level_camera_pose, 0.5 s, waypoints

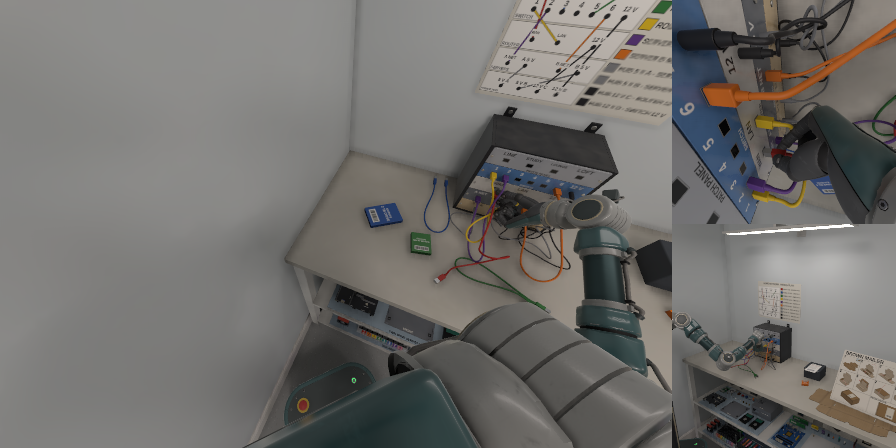R 459 504 450, -41 15 90, 14 99 -10, 0, tips 15 39 124, 16 57 126, 7 45 63, -10 43 56, -22 42 51. Base. Camera 632, 0 82 58, 100 0 0
R615626363459515590514599490000t500500500i500500500m500500500r500500500l500500500 B500500500

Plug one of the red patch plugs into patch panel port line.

R614626361459514590514599491000t502524490i505472487r500499500 B500500499
